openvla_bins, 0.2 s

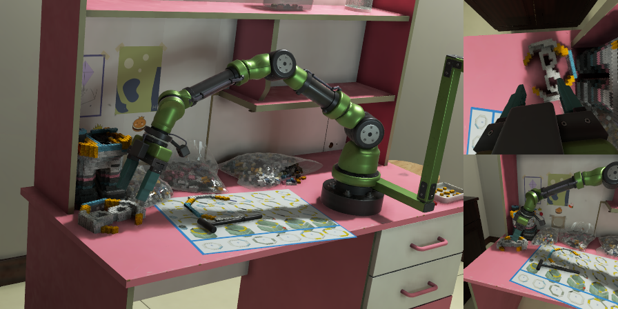R -234 83 1820, -42 91 2, -69 -33 64, 65. Camera 744, 12 -94 -31

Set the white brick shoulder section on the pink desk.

128 128 128 128 128 128 176
